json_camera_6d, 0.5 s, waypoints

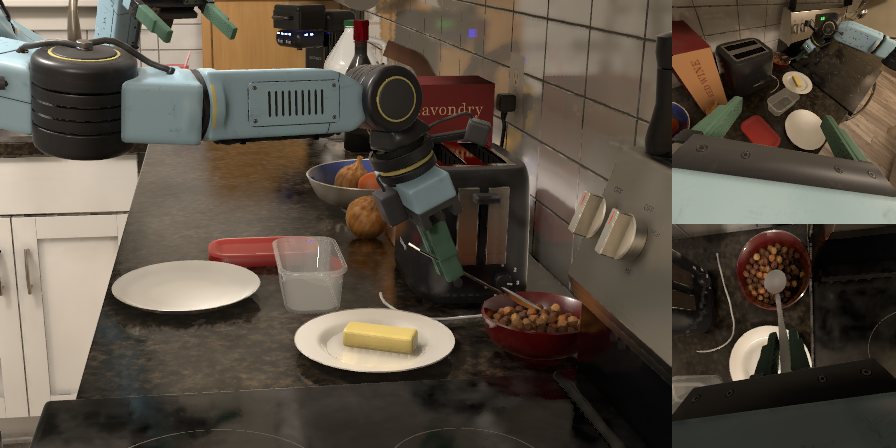R 125 46 1062, 38 85 35, 29 25 -92, 15. L -207 -288 1422, 62 62 -48, -70 17 -69, 110. Camera 1329, 0 -96 -28
{"right": {"position": [0.125, 0.046, 1.062], "rotation": [0.878, -0.455, 0.148, 0.287, 0.255, -0.923], "gripper": 0.015}, "left": {"position": [-0.207, -0.288, 1.422], "rotation": [0.347, -0.763, -0.545, -0.703, 0.174, -0.690], "gripper": 0.110}}

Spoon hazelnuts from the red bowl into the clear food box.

{"right": {"position": [0.125, 0.041, 1.061], "rotation": [0.942, -0.251, 0.221, 0.286, 0.258, -0.923], "gripper": 0.000}, "left": {"position": [-0.206, -0.288, 1.422], "rotation": [0.347, -0.763, -0.545, -0.703, 0.173, -0.690], "gripper": 0.110}}
